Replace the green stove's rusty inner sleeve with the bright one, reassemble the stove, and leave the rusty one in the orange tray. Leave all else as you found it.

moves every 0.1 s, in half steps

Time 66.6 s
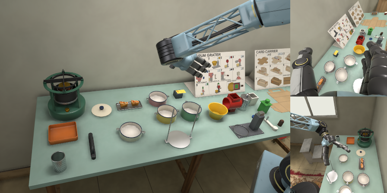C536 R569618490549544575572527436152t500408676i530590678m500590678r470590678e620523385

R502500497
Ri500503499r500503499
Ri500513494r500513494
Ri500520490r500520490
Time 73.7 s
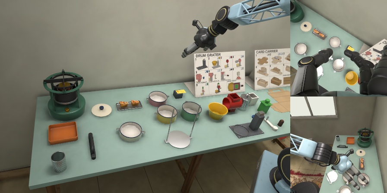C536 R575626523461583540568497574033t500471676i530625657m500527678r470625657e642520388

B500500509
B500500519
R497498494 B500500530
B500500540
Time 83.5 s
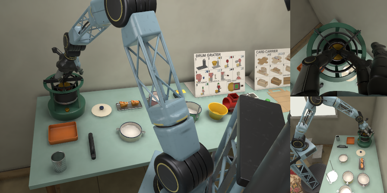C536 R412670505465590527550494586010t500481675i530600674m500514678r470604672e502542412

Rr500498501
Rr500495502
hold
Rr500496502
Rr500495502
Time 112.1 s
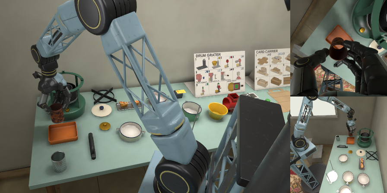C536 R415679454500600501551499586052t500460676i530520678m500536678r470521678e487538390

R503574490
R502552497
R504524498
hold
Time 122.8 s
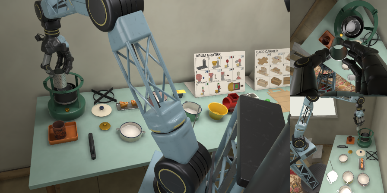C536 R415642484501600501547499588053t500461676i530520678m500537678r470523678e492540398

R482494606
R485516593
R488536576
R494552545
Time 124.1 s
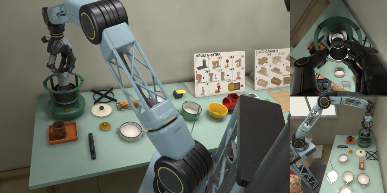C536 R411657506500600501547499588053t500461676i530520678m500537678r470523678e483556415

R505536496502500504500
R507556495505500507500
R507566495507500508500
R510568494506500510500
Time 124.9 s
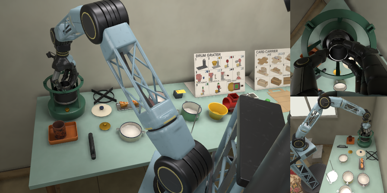C536 R412678505492600506547499588053t500461676i530520678m500537678r470523678e483556416

R505512499
R506504497
R507502495
R509500496
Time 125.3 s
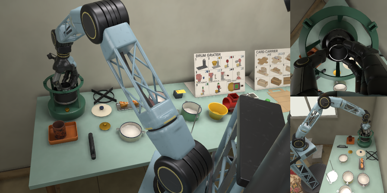C536 R413679504492599506547499588053t500461676i530520678m500537678r470523678e483556416

hold
hold
R501502498499500497500
R499506502497500494500
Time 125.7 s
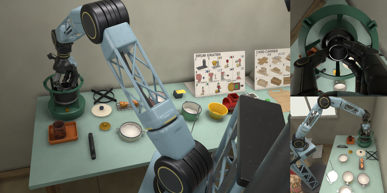C536 R413679504493600506548498588053t500461676i530520678m500537678r470523678e483556416

R495508501495500493500
R490510506494500490500
R490508506494500487500
R491506504
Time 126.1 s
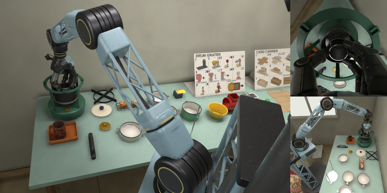C536 R411681505500600502547498588053t500461676i530520678m500537678r470523678e479562418

R497504501
hold
hold
Rt500516497i500493498m500491498r500490497
R503500499t500505499i500498499m500497499r500496499
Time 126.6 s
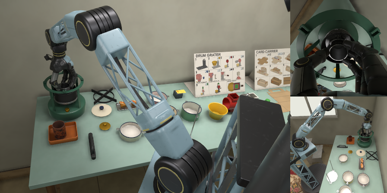C536 R410681505501600502547498588054t500460676i530521678m500538678r470523678e478563418

Rt500499500i500501500m500501500r500501500
hold
Ri500501500m500501500r500501500
Rt500499500i500501500m500501500r500501500
Rt500497500i500503500m500503500r500503500
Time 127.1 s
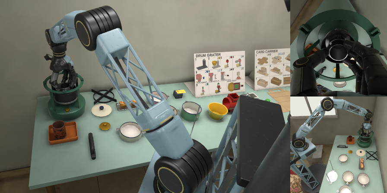C536 R410681505501600502547498588058t500458676i530523678m500539678r470525678e478563418

Rt500493500i500510500m500506500r500509500
Rt500490500i500519500m500509500r500518499
Rt500491500i500520500m500509500r500523499
R503496499t500495500m500505500r500516499
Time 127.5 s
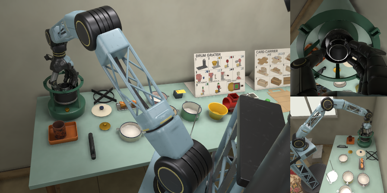C536 R410681505501600502547498588076t500449676i530541678m500548678r470544678e478563418

R503478499t500499500m500501500r500506500
R503456499t500503500i500496500m500497500r500496500
R504432498t500506500i500491500m500494500r500491500
R513420494t500509500i500488500m500491500r500489500
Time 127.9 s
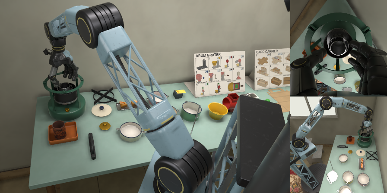C536 R411671505500600502547498588070t500452676i530539678m500545678r470542678e479560417

R536424482t500511500i500488500m500489500r500489500
R562438469501500498500t500512500i500488500m500489500r500489500
R584462459t500512500i500495500m500488500r500489500
R596484454501500498500t500512500i500495500m500488500r500491500
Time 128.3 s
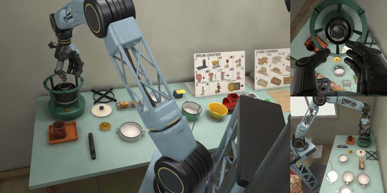C536 R423660499501600503547497588043t500465676i530527678m500532678r470528678e488548409

R603504451t500510500i500497500m500495500r500496500
R602514448t500505500m500495500r500497500
R596528450501500498500t500501500i500499500m500499500r500500501e534470481
R593542452t500506498i500496499m500495499r500496499
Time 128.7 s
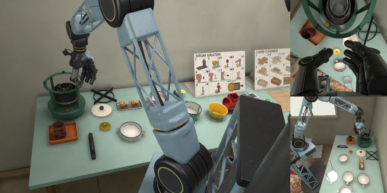C536 R443664489501600504547496588031t500472676i530525678m500526678r470525678e499537401

R586558455t500502500i500499500m500499500r500499500
R578570458t500504499i500498500m500498500r500498500
R572578461501500498500t500508498i500496499m500496499r500496499
R566582462t500499500i500501500m500499500r500501500
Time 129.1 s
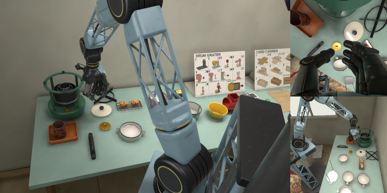C536 R459678480502600504547495588021t500478674i530521677m500523677r470522677e505533399

R561588464501500498500t500497501r500501500
R555594470
R545596475501500498500t500498501
R534590481
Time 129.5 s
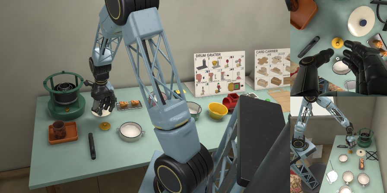C536 R469697474503600505547494588026t500474676i530524678m500523678r470523678e503536403

R519570488
R509550496
R503524499
hold
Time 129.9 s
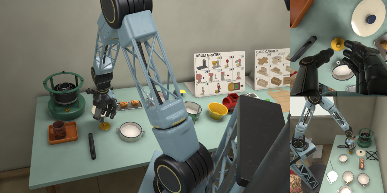C536 R470706473503600505547494588026t500474676i530524678m500523678r470523678e499541408

R503500499
hold
hold
R503502499
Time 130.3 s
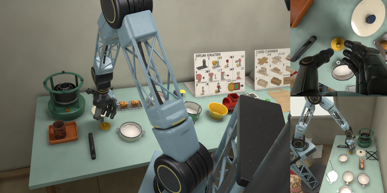C536 R470706473503600505547494588026t500474676i530524678m500523678r470523678e499541408

R502518501
R502534501
R502544501
R502542501t500502500i500499500m500499500r500499500
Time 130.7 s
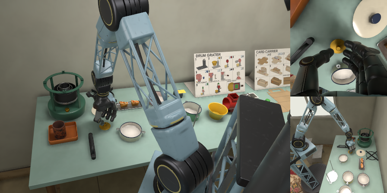C536 R470712474503600505547494588026t500474676i530524678m500523678r470523678e497544411

R503538499t500505500i500496500m500496500r500496500
R501534498
R501520498t500505500i500496500m500496500r500496500
Rt500505500i500496500m500496500r500496500
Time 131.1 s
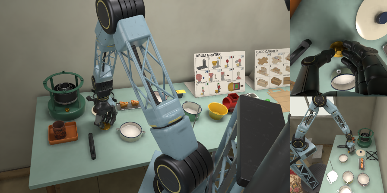C536 R470718474503600505547494588017t500479676i530519678m500519678r470519678e495547415

Rt500505500i500496500m500496500r500496500
R503500499t500505500i500496500m500501500r500496500
Rt500499500i500496500m500501500r500496500
Ri500496501r500496501
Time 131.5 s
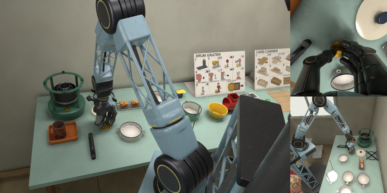C536 R470717474503600505547494588016t500481676i530515678m500520678r470514678e495547415

Ri500496501r500496501
Ri500495500r500495500
Ri500494500r500494500
Rt500503499i500498499m500498499r500499499
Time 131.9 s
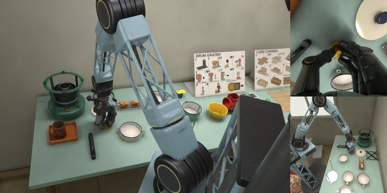C536 R470717474503600505547494588016t500480676i530509678m500520678r470509678e495547415

Rt500507498i500498499m500496499r500498499
Rt500511496i500497498m500494498r500497498
Rm500494498
Rt500508497i500497499m500493498
R503500499m500492498
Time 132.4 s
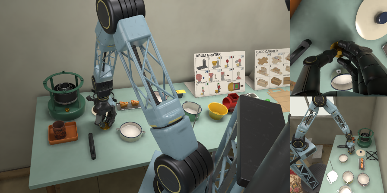C536 R470717474503600505547494588012t500484675i530506677m500520678r470506676e495547415

R503490499t500506498
R503474499r500499500
R503454499m500491497
R501444498
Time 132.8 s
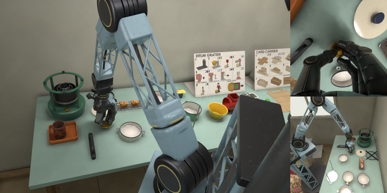C536 R470712474503600505547494588012t500485675i530505676m500521679r470505676e497544412

R500446500
R502460501
R504478500
hold
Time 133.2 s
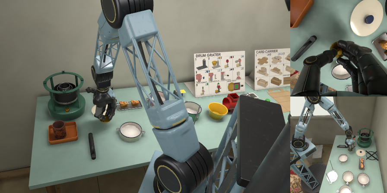C536 R470704474503600505547494588012t500485675i530505676m500520678r470505676e500540407

hold
hold
hold
R494484503
R483466509e492500493
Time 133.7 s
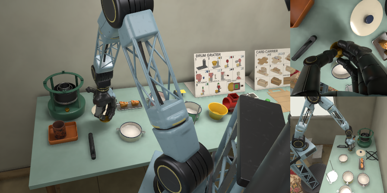C536 R470703474503600505547494588012t500485675i530505676m500520678r470505676e500539407

R473440514m500490497
R467424518
R457410521
R455408522
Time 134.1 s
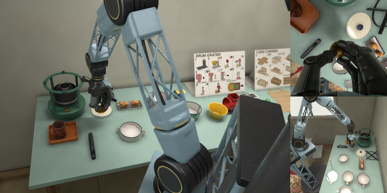C536 R463688478503600505547494588012t500485675i530505676m500520678r470505676e503535401

R453410526
R453412526
R447414527
R442416528
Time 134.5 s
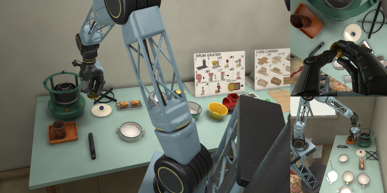C536 R452670483503600505547494588012t500485675i530505676m500520678r470505676e503533397

R434426533
R429436538
R420452541
R414464545
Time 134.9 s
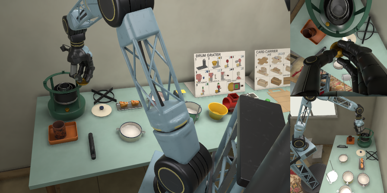C536 R438656491503600505547494588012t500485675i530505676m500520678r470505676e498536399

R408478546
R407488548
R411504545
R420522541
